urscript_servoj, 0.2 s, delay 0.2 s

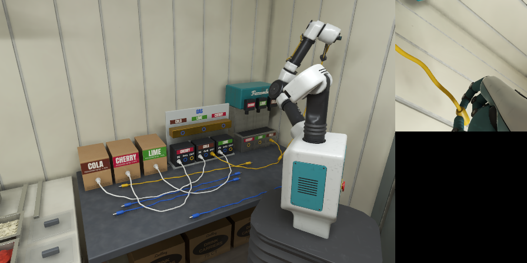R joints 124 43 83 -41 -86 -109, 55 -687 753, -52 -86 -3, 85 -52 9, 4, tips 19 33 107, 19 59 108, 6 45 63, -10 43 56, -22 42 51. Torso joints 297. Base. Camera -53 824 753, 49 -80 -35, -86 -52 0
servoj([2.1557, 0.7576, 1.4524, -0.7102, -1.4990, -1.9092])
rq_move(245)
set_thumb([0.019, 0.033, 0.107])
set_index([0.019, 0.059, 0.108])
set_middle([0.006, 0.045, 0.063])
set_ring([-0.010, 0.043, 0.056])
set_little([-0.022, 0.042, 0.051])
set_torso([0.297])
set_base([0.000, 0.000, 0.0000])

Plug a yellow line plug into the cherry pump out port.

servoj([2.2265, 0.7127, 1.3297, -0.7652, -1.4216, -1.8900])
rq_move(255)
set_thumb([0.019, 0.041, 0.103])
set_index([0.020, 0.052, 0.104])
set_ring([-0.011, 0.042, 0.056])
set_base([0.000, 0.000, 0.0002])
